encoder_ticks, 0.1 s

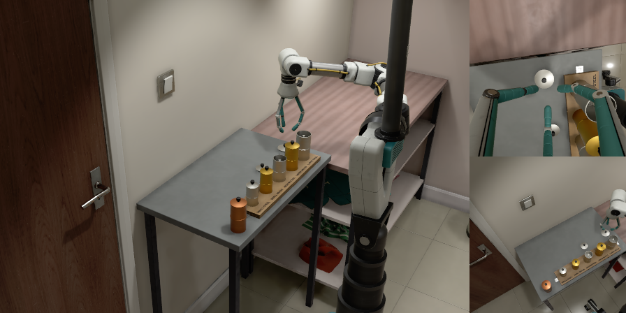R joints 83 73 -72 112 91 -99 -101, 511 -426 111, -1 1 -100, -76 65 2, 43, tips 0 -28 199, 24 14 199, -24 14 199. Torso joints 327. Base. Camera -365 1523 1223, 43 -75 -51, -87 -50 0
2996,2883,1227,3321,3085,918,896,43,0,-28,199,24,14,199,-24,14,199,327,0,0,2048

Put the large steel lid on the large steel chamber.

2936,2887,1202,3308,3030,993,874,43,0,-27,199,24,14,199,-25,15,200,327,0,0,2048
